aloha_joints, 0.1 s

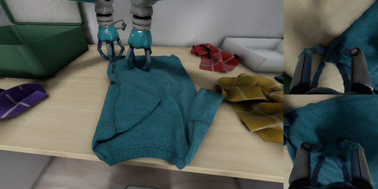R joints 83 2 -70 42 -105 76 10, 550 54 818, 10 10 -99, -71 -69 -14, 50, tips 0 -32 123, 32 0 123, 0 31 123, -32 0 123. L joints 74 26 -63 48 -109 83 -45, 618 185 816, 8 3 -100, 18 -98 -2, 48, tips 0 31 123, 31 0 123, 0 -31 123, -30 0 122. Torso joints 403. Base. Head 5 42. Camera 160 7 1001, 74 7 -67, 9 -100 0
[1.300, 0.453, -1.107, 0.846, -1.899, 1.442, -0.777, 0.38, 0.000, 0.031, 0.123, 0.031, 0.000, 0.123, 0.000, -0.031, 0.123, -0.030, 0.000, 0.122, 1.444, 0.038, -1.221, 0.734, -1.824, 1.324, 0.181, 0.39, 0.000, -0.032, 0.123, 0.032, 0.000, 0.123, 0.000, 0.031, 0.123, -0.032, 0.000, 0.123, 0.403, 0.000, 0.000, 0.000, 0.089, 0.732]

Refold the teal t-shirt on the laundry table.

[1.296, 0.451, -1.109, 0.841, -1.903, 1.435, -0.778, 0.33, 0.000, 0.028, 0.123, 0.025, 0.000, 0.123, 0.000, -0.026, 0.123, -0.028, 0.000, 0.123, 1.444, 0.035, -1.220, 0.727, -1.824, 1.321, 0.178, 0.41, 0.000, -0.031, 0.123, 0.033, 0.000, 0.123, 0.000, 0.033, 0.124, -0.032, 0.000, 0.123, 0.403, 0.000, 0.000, 0.000, 0.088, 0.730]
